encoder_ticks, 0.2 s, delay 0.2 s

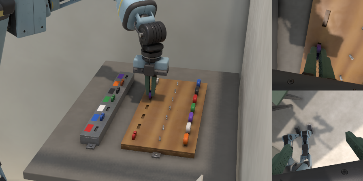R joints 28 127 27 123 -45 89 -138, 331 -320 332, 0 0 -100, 0 -100 0, 110. L joints 22 104 -17 107 -83 65 -42, 379 539 44, 0 0 -100, 83 55 0, 7. Torso joints 400. Base. Camera 1327 -462 720, -64 63 -44, 70 72 1
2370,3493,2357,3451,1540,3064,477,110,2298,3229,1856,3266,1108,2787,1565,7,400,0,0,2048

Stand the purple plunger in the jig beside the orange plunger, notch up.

2371,3493,2357,3452,1540,3063,477,110,2488,3380,1598,3347,1214,2692,1485,0,400,0,0,2048
